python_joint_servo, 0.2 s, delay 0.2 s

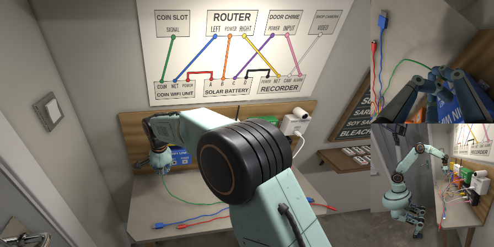R joints -24 33 75 -7 59 27, 537 232 868, 6 0 -100, 100 -1 6, 12, tips 0 28 100, 6 4 145, -7 3 145. Torso joints 159. Base. Head -8 34. Camera 69 198 1428, 82 -11 -56, -13 -99 0
arm.servo_j([-0.415, 0.579, 1.310, -0.119, 1.024, 0.478])
arm.gripper.move(0.012)
arm.move_thumb(0.000, 0.028, 0.100)
arm.move_index(0.006, 0.004, 0.145)
arm.move_middle(-0.007, 0.003, 0.145)
torso.move(0.159)
base.move(0.000, 0.000, 0.000)
head.move(-0.132, 0.595)

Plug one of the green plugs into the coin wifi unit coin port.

arm.servo_j([-0.412, 0.587, 1.304, -0.119, 1.021, 0.475])
arm.gripper.move(0.020)
arm.move_index(-0.013, 0.002, 0.133)
arm.move_middle(0.013, 0.002, 0.133)
head.move(-0.131, 0.597)
